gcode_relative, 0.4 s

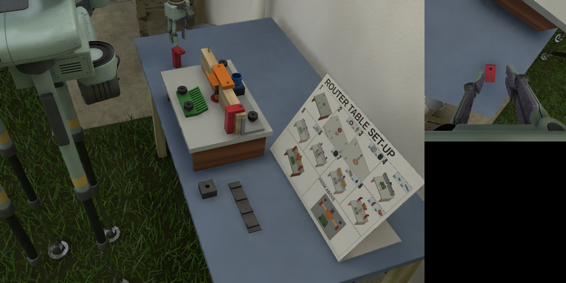R 563 350 167, -1 -1 -100, -89 -45 1, 43. Base. Camera 249 -1058 1030, 22 67 -71, 95 -30 1

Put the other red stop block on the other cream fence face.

G91 G1 X-1.9 Y29.3 Z-24.9 A0.3 B-0.1 C-3.7 S42.7
